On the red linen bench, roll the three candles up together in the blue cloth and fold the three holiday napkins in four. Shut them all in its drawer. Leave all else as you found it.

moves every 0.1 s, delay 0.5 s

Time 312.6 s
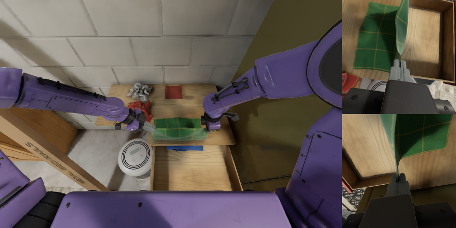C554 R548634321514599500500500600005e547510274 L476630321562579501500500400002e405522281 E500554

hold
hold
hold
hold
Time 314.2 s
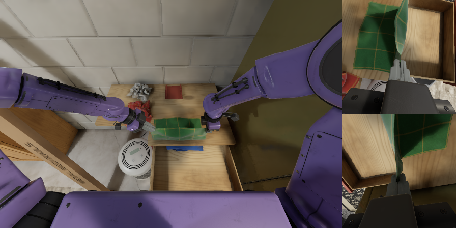C554 R548634321514599500500500600005e547510274 L476630321562579501500500400002e405522281 E500554

hold
hold
hold
hold
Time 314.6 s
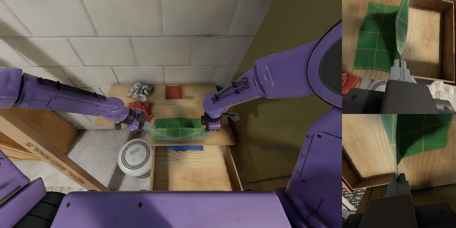C554 R548634321514599500500500600005e547510274 L476630321562579501500500400002e405522281 E500554

hold
hold
hold
hold
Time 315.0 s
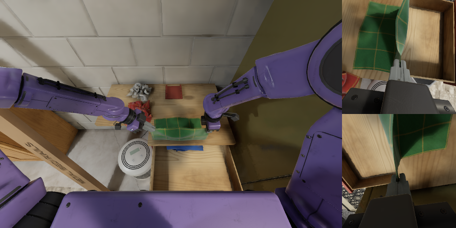C554 R548634321514599500500500600005e547510274 L476630321562579501500500400002e405522281 E500554

hold
hold
hold
hold
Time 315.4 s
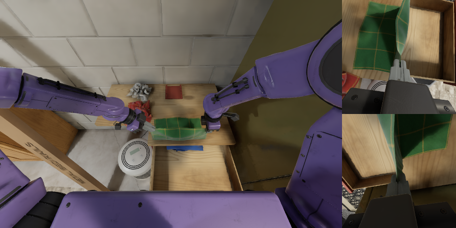C554 R548634321514599500500500600005e547510274 L476630321562579501500500400002e405522281 E500554

hold
hold
hold
hold
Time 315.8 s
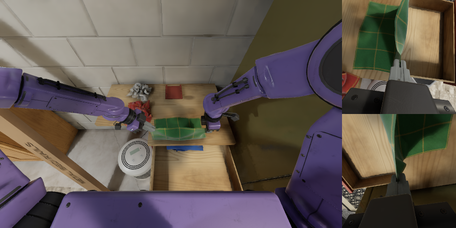C554 R548634320514599499500501600005e547510274 L476630321562579501500500400002e405522281 E500554

hold
hold
hold
hold
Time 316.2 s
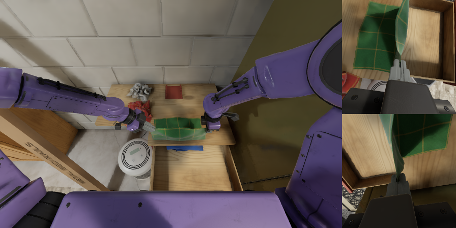C554 R548634321514599500500500600005e547510274 L476630321562579501500500400002e405522281 E500554

R500503505500500500500 L500503505499499501500
R500506510499500500500 L500506510498497502500
R500510516497500501500e500511519 L500510517497495504500
R501512521496500501500 L500513522496493505500
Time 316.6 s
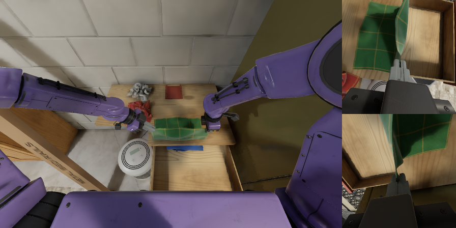C554 R548634321514599500500500600005e547510274 L476630321562579501500500400002e405522281 E500554

R501514523494500501500 L500515525496492505500
R501515525494500501500 L500516526496492506500
R500516527495500502500 L500516527496491506500e529506518
R500516527495500502500 L500517527495491507500
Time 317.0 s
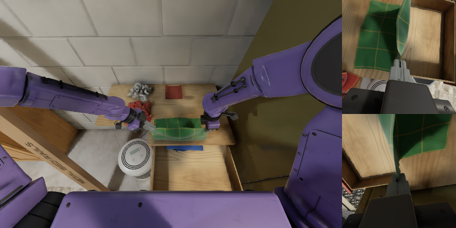C554 R548635323514599499500501600005e547511276 L476631323561580501502499400002e406523282 E500554

R500516526495500502500 L500518526495490507500
R501516525497500501500 L500518526495490507500
R500516522496500501500 L499517523494490507500
R499516520496500501500 L498517521494490507500
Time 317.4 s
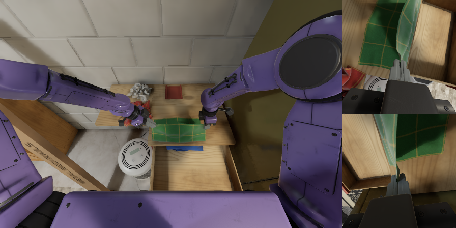C554 R548640330513599493500507600005e548517284 L476636331555583501511495401002e413524287 E500554

R500516519496500502500 L498517520493490507500
R500516519496500502500 L499518520492489507500
R500516518495501503500 L500519519491489508500
R500517517495501503500 L499519519491488508500
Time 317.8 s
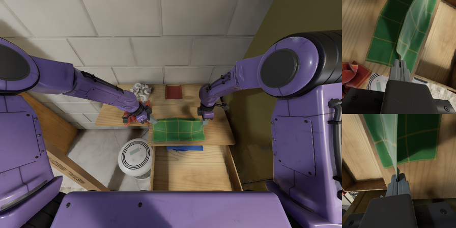C554 R548646339510599487500513599005e551525293 L475642340548588502523490403002e423527293 E500554

R500517516495501503500 L499519518491489508500
R500516515496501502500 L499518517490489508500
R500516514496501502500 L500518515490490507500
R500516513496500502500 L499518513490490507500
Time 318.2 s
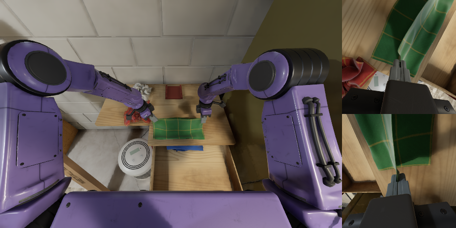C554 R548651346509598481499519598005e553534300 L475648347541591499535484408002e433531298 E500554

R500516512496500503500 L499518512490491506500
R500516511496500503500 L499518511490491506500
R500516509496501502500 L499519510490491505500
R500516509497501502500 L500519509489492505500
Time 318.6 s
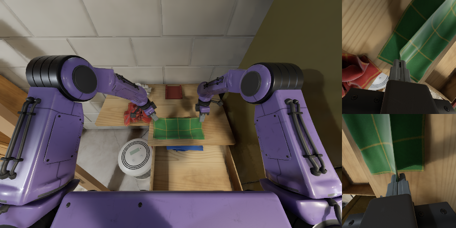C554 R548657352505597475500525597005e556546306 L475656353532594492550476417002e445541303 E500554

R500513507497501501500 L499516508490493504500
R500511506497500501500 L499513507492495503500
R500507503498500501500 L500508504496497502500
hold
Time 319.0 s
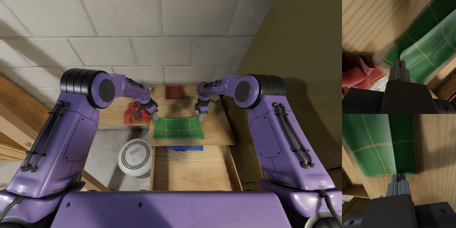C554 R548663356502595469499531595005e557556309 L474662357527595484560470426002e449551306 E500554

hold
hold
hold
hold
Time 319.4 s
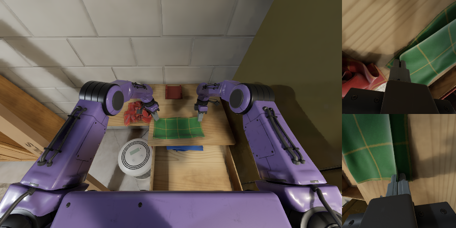C554 R548667358501594466500534594005e558563310 L474666359524594476566466433002e450560308 E500554

hold
hold
hold
hold
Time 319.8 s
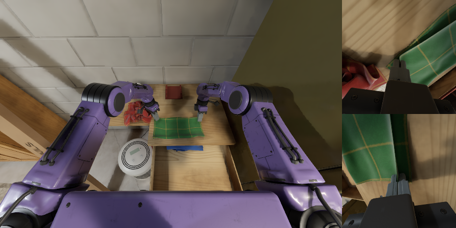C554 R548667358500594466499534594005e558565311 L474667360524594476566466433002e450562309 E500554

hold
hold
hold
hold
hold
